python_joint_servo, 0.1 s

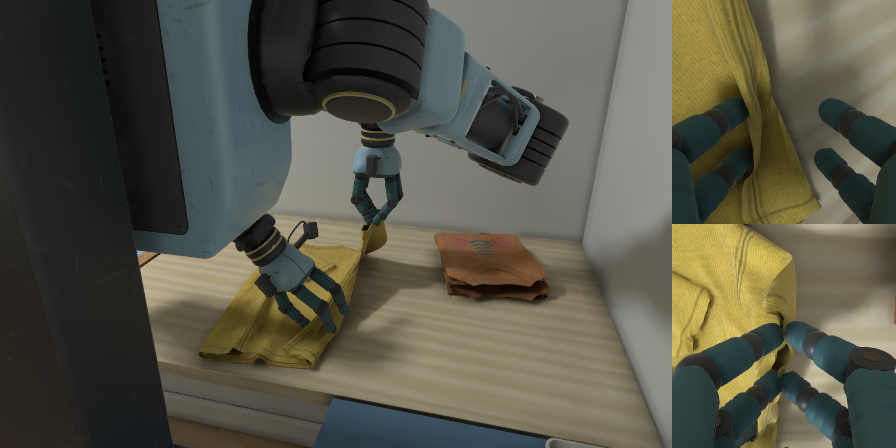R joints 59 36 -65 93 -115 97 -38, 497 -159 135, 0 0 -100, -4 -100 0, 0, tips 18 -7 132, 19 8 132, -19 4 131, -19 -7 133. L joints 41 19 -93 112 -154 59 -19, 284 -121 40, 18 -53 -83, -48 -78 40, 41, tips 19 29 131, 19 -29 131, -19 -29 131, -19 29 131. Torso joints 756. Base. Camera -339 -333 465, 89 27 -38, 28 -96 -2
right.servo_j([1.030, 0.621, -1.127, 1.617, -2.002, 1.687, -0.661])
right.gripper.move(0.000)
right.move_thumb(0.018, -0.007, 0.132)
right.move_index(0.019, 0.008, 0.132)
right.move_middle(-0.019, 0.004, 0.131)
right.move_ring(-0.019, -0.007, 0.133)
left.servo_j([0.717, 0.340, -1.618, 1.963, -2.692, 1.037, -0.326])
left.gripper.move(0.041)
left.move_thumb(0.019, 0.029, 0.131)
left.move_index(0.019, -0.029, 0.131)
left.move_middle(-0.019, -0.029, 0.131)
left.move_ring(-0.019, 0.029, 0.131)
torso.move(0.756)
base.move(0.000, 0.000, 0.000)

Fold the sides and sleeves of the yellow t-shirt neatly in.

right.move_thumb(0.019, 0.024, 0.109)
right.move_index(0.019, -0.037, 0.094)
right.move_middle(-0.019, -0.037, 0.095)
right.move_ring(-0.019, 0.038, 0.094)
left.servo_j([0.714, 0.339, -1.611, 1.968, -2.656, 1.057, -0.317])
